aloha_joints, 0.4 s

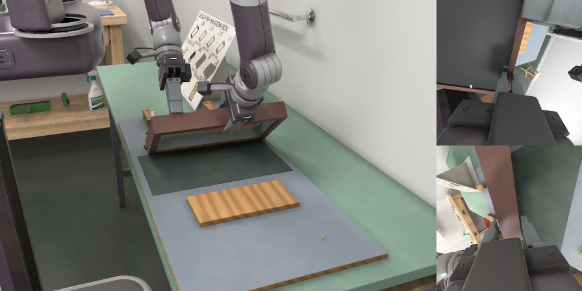R joints 12 45 48 74 67 51 -74, 412 -103 151, -1 73 -68, -1 -68 -73, 50. L joints -24 10 91 66 93 41 -66, 293 -75 168, -8 -68 -73, -1 -73 68, 11. Torso joints 831. Base. Camera 83 -977 524, 30 85 -44, 94 -33 0
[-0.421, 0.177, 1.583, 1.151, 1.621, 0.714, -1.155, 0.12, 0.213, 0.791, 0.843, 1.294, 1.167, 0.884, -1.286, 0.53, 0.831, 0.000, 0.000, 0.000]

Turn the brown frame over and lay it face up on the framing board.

[-0.419, 0.176, 1.583, 1.152, 1.622, 0.715, -1.153, 0.00, 0.198, 0.807, 0.847, 1.280, 1.188, 0.879, -1.292, 0.34, 0.831, 0.000, 0.000, 0.000]
